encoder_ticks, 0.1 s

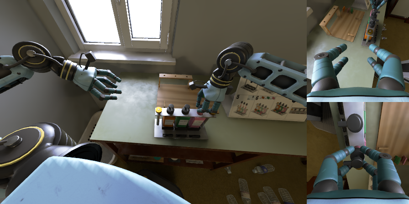R joints 101 23 -91 92 -78 93 -130, 455 -39 173, -3 1 -100, 94 34 -3, 12, tips 19 -15 130, 19 13 131, -19 9 130, -19 -11 130. L joints 83 129 -70 139 -41 59 -138, 329 302 251, 48 -60 -64, -78 -62 1, 49, tips 18 33 131, 19 -32 131, -19 -33 131, -19 33 131. Torso joints 598. Base. Camera 121 35 534, 57 28 -77, 44 -90 0
3193,2310,1013,3100,1159,3105,568,12,19,-15,130,19,13,131,-19,9,130,-19,-11,130,2992,3516,1250,3628,1585,2719,475,49,18,33,131,19,-32,131,-19,-33,131,-19,33,131,598,0,0,2048

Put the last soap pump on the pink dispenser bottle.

3188,2311,1010,3101,1156,3100,581,0,19,-9,129,20,1,126,-18,2,127,-19,-5,127,2992,3516,1250,3628,1585,2719,475,50,18,33,130,19,-34,130,-19,-34,131,-19,33,131,598,0,0,2048
